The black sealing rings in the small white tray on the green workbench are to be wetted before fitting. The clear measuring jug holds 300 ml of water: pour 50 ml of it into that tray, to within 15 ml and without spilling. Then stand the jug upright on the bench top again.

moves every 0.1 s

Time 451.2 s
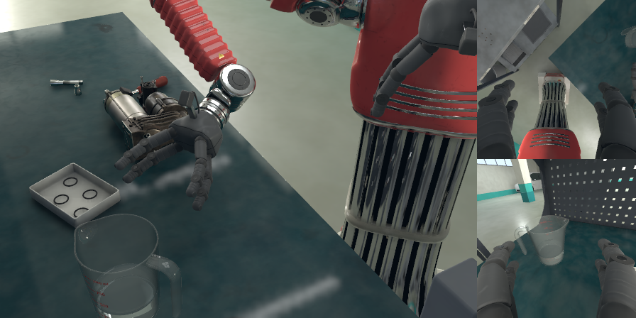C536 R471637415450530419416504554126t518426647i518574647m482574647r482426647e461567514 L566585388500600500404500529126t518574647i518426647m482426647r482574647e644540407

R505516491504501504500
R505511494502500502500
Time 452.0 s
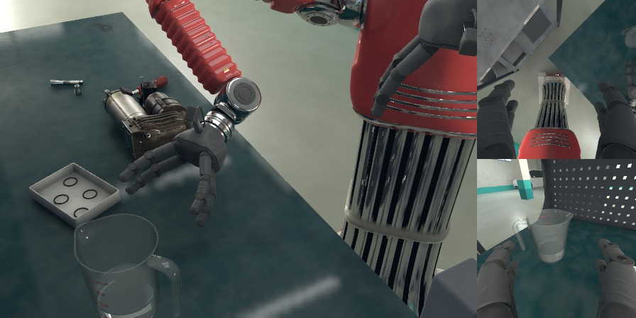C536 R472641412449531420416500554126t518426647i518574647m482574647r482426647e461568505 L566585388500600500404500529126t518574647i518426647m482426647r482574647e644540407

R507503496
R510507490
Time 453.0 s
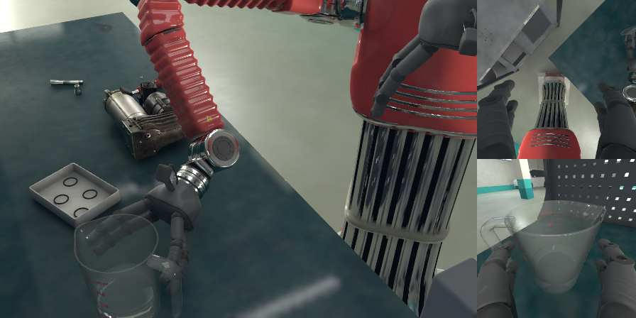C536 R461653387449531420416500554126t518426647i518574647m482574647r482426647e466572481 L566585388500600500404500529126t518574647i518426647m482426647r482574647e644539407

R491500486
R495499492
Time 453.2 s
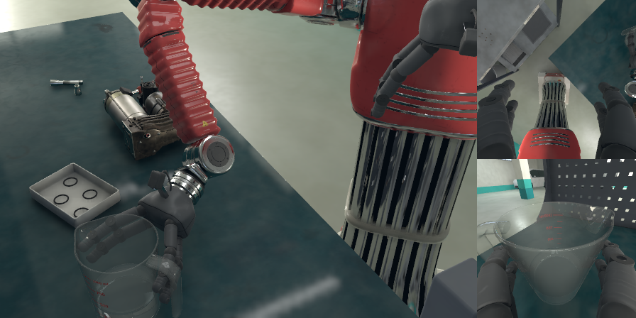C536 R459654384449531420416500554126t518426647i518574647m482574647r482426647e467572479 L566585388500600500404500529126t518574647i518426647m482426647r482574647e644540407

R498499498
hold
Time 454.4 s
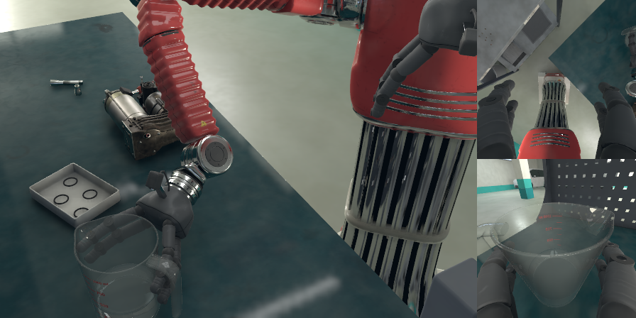C536 R459653384449531420416500553126t518426647i518574647m482574647r482426647e467572479 L566585388500600500404500529126t518574647i518426647m482426647r482574647e644540407

Rt500505500i500495500m500495500r500505500
hold
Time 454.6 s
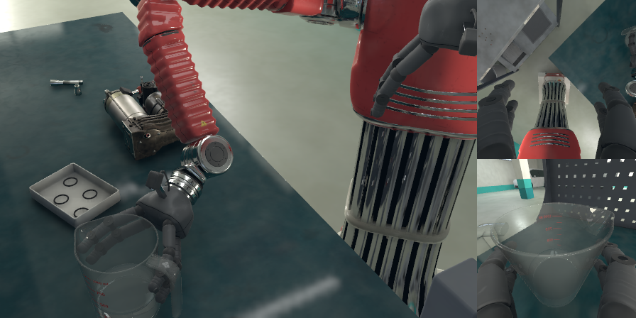C536 R459653384449531420416500554125t518430647i518570647m482570647r482430647e467572479 L566585388500600500404500529126t518574647i518426647m482426647r482574647e644540407

Rt500504500i500496500m500496500r500504500
Rt500503500i500496500m500496500r500504500
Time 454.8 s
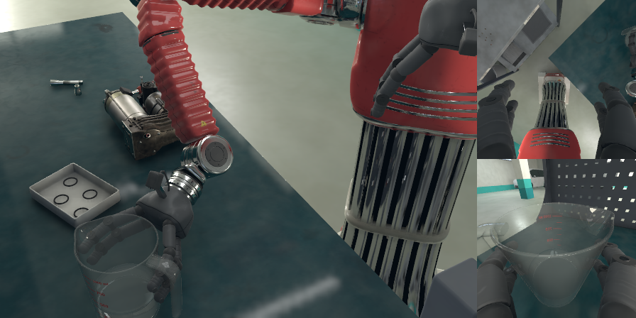C536 R459653384449531420416500554120t518432647i518568647m482567647r482433647e467572479 L566585388500600500404500529126t518574647i518426647m482426647r482574647e644540407

Rt500503500i500498500m500496500r500504500
Rt500503500i500501500m500496500r500504500
Rt500498500m500496500r500504500
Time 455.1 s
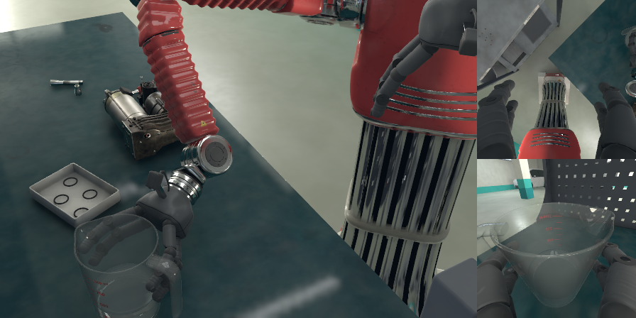C536 R459653384449531420415500553119t518434647i518569646m482563647r482436647e467572479 L566585388500600500404500529126t518574647i518426647m482426647r482574647e644540407

Rm500496500r500504500
Rm500496500r500499500
Rt500508502i500489503m500491502r500510502
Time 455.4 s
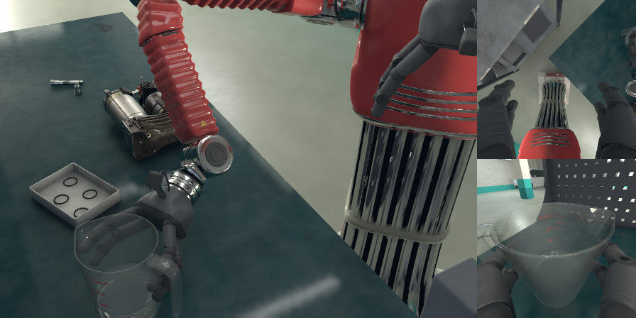C536 R459653384449531420416500554122t518432647i518569646m482562647r482437647e467572479 L566585388500600500404500529126t518574647i518426647m482426647r482574647e644540407

Rt500520502i500472504m500475502r500526502
Rt500530502i500457502m500460499r500543499
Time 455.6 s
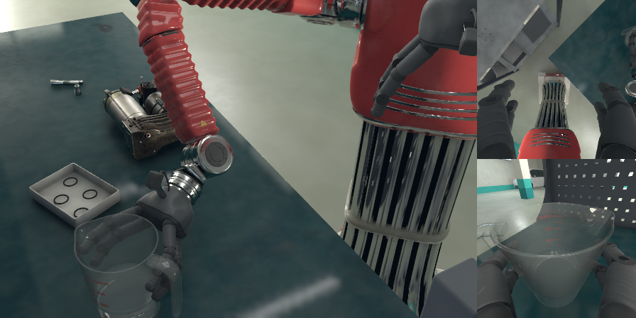C536 R459653384449531420416500554115t518435647i518567647m482561647r482438647e467572479 L566585388500600500404500529126t518574647i518426647m482426647r482574647e644540407

Rt500529501i500455501m500457498r500544498
R500495501i500455501
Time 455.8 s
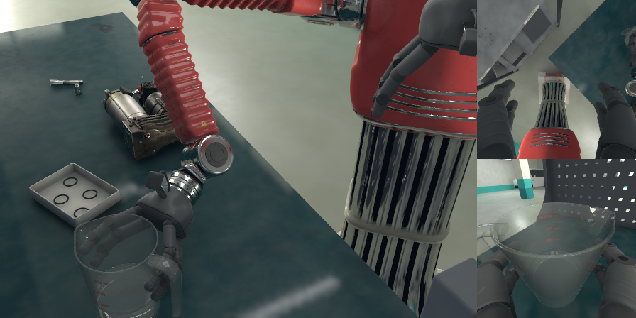C536 R459653384449531420416500554113t518437647i518566647m482561647r482439647e467572479 L566585388500600500404500529126t518574647i518426647m482426647r482574647e644540407

R500489501m500456498
R499478502r500542499
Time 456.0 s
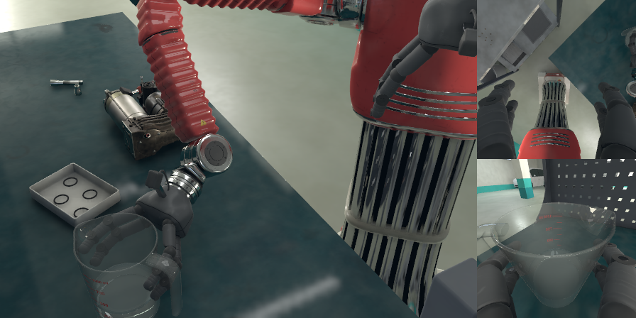C536 R459652384449531420416500554113t518437647i518566647m482561647r482440647e467571480 L565585388500600500404500529126t518574647i518426647m482426647r482574647e644540407

R499468505
R498467508
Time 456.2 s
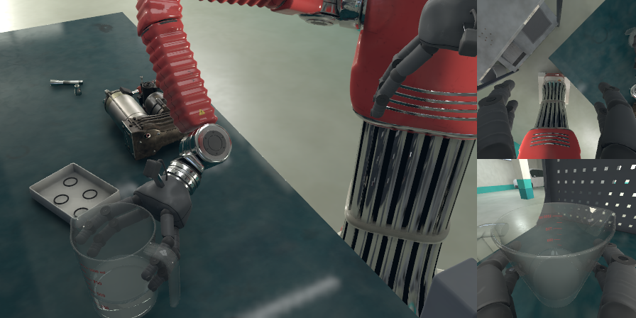C536 R458646385449531420416500554113t518437647i518567647m482561647r482440647e467567483 L566585388500600500404500529126t518574647i518426647m482426647r482574647e644540407

R496473509e496491521
R496484507e497496514
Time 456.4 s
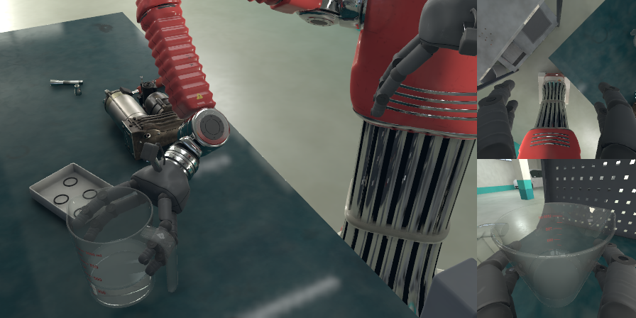C536 R458641386449531420416500554113t518437647i518567647m482561647r482440647e466565488 L566585388500600500404500529126t518574647i518426647m482426647r482574647e644540407

R499493503e499499505
R501496501
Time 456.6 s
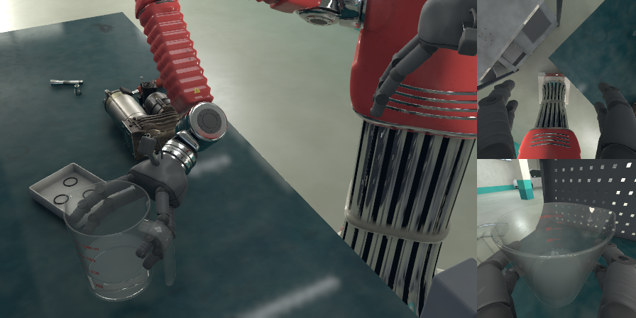C536 R457640387449531420415500553113t518437647i518567647m482561647r482440647e465564489 L565585388500600500404500529126t518574647i518426647m482426647r482574647e644540407

hold
hold
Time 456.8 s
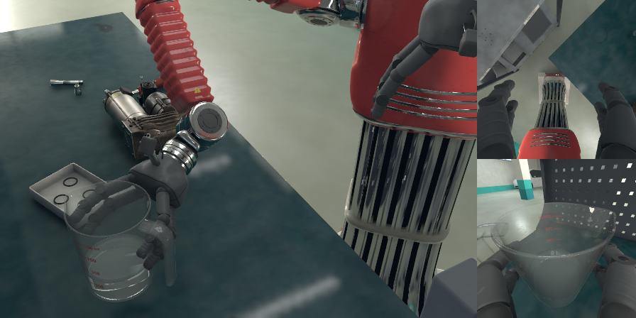C536 R457640387449531420415500553113t518437647i518567647m482561647r482440647e465564490 L566585388500600500404500529126t518574647i518426647m482426647r482574647e644540407

hold
R498498506499503499500
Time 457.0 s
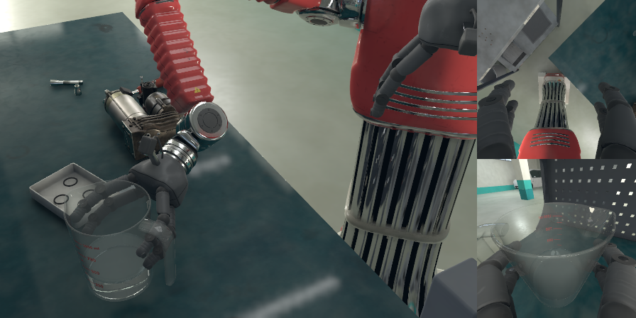C536 R457640387449531420416500553113t518437647i518567647m482561647r482440647e465564490 L566585388500600500404500529126t518574647i518426647m482426647r482574647e644540407

R494498513498505497500
R491498521496508493500
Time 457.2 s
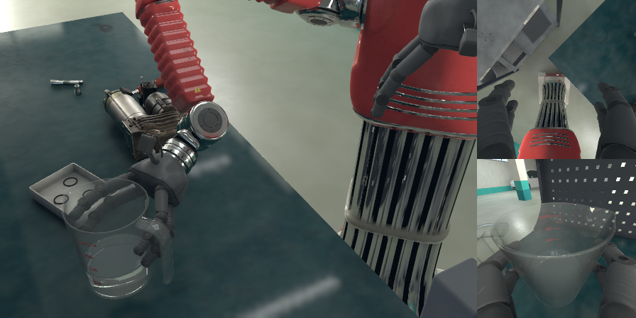C536 R456640389447531421418502556113t518437647i518567647m482561647r482440647e465565491 L566585388500600500404500529126t518574647i518426647m482426647r482574647e644540407

R489497526494510491500
R488498527493510489500
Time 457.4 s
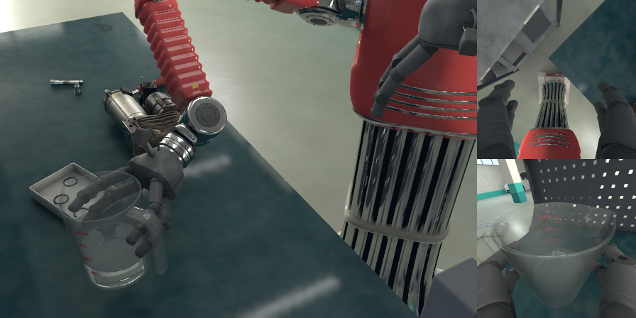C536 R453640394443532424422510562113t518437647i518567647m482561647r482440647e463566496 L566585388500600500404500529126t518574647i518426647m482426647r482574647e644540407

R488499527492510488500
R488499526491510488500
